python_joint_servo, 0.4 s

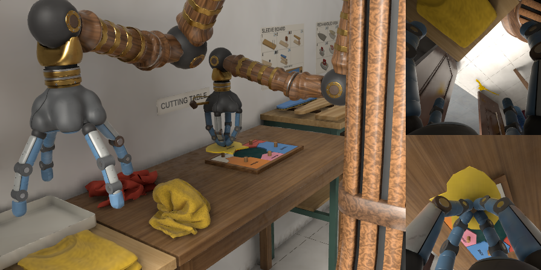R joints 27 5 -31 102 3 -105 74, 566 -223 98, 0 1 -100, 35 -94 -1, 8, tips 0 -14 178, 14 0 179, 0 14 178, -13 0 179. L joints -28 50 111 133 -47 -104 -17, 302 516 241, 0 0 -100, 0 -100 0, 195, tips 0 110 179, 110 0 179, 0 -110 179, -110 0 179. Torso joints 524. Base. Camera -351 898 514, 65 -72 -26, -75 -66 -6
right.servo_j([0.469, 0.083, -0.534, 1.777, 0.052, -1.840, 1.289])
right.gripper.move(0.008)
right.move_thumb(0.000, -0.014, 0.178)
right.move_index(0.014, 0.000, 0.179)
right.move_middle(0.000, 0.014, 0.178)
right.move_ring(-0.013, 0.000, 0.179)
left.servo_j([-0.491, 0.873, 1.939, 2.326, -0.827, -1.812, -0.305])
left.gripper.move(0.195)
left.move_thumb(0.000, 0.110, 0.179)
left.move_index(0.110, 0.000, 0.179)
left.move_middle(0.000, -0.110, 0.179)
left.move_ring(-0.110, 0.000, 0.179)
torso.move(0.524)
base.move(0.000, 0.000, 0.000)

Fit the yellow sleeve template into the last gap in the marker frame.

right.servo_j([0.562, 0.086, -0.444, 1.743, 0.037, -1.820, 1.084])
right.gripper.move(0.000)
right.move_thumb(0.000, -0.001, 0.170)
right.move_index(-0.009, 0.000, 0.165)
right.move_middle(-0.001, -0.005, 0.166)
right.move_ring(0.009, 0.000, 0.165)
